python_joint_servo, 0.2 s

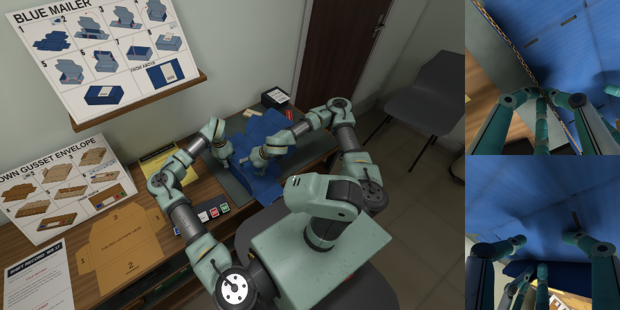R joints 94 40 -97 133 -146 89 124, 467 -107 46, 46 20 -87, -58 81 -12, 61, tips 0 -36 146, 38 21 146, -31 18 147. L joints 91 11 -85 81 -122 105 -46, 533 -26 53, 1 -14 -99, 11 -98 14, 8, tips 0 10 147, 9 -8 148, -11 -8 148. Torso joints 286. Base. Camera -42 234 862, 57 -29 -77, -52 -85 -6
right.servo_j([1.649, 0.707, -1.699, 2.327, -2.550, 1.562, 2.164])
right.gripper.move(0.061)
right.move_thumb(0.000, -0.036, 0.146)
right.move_index(0.038, 0.021, 0.146)
right.move_middle(-0.031, 0.018, 0.147)
left.servo_j([1.581, 0.191, -1.490, 1.419, -2.124, 1.839, -0.808])
left.gripper.move(0.008)
left.move_thumb(0.000, 0.010, 0.147)
left.move_index(0.009, -0.008, 0.148)
left.move_middle(-0.011, -0.008, 0.148)
torso.move(0.286)
base.move(0.000, 0.000, 0.000)

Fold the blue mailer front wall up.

right.servo_j([1.749, 0.824, -1.589, 2.337, -2.364, 1.582, 2.084])
right.gripper.move(0.077)
right.move_index(0.061, 0.031, 0.147)
left.servo_j([1.579, 0.188, -1.490, 1.420, -2.125, 1.837, -0.806])
left.gripper.move(0.000)
left.move_thumb(0.000, 0.009, 0.147)
left.move_index(0.004, -0.002, 0.147)
left.move_middle(-0.005, -0.003, 0.147)
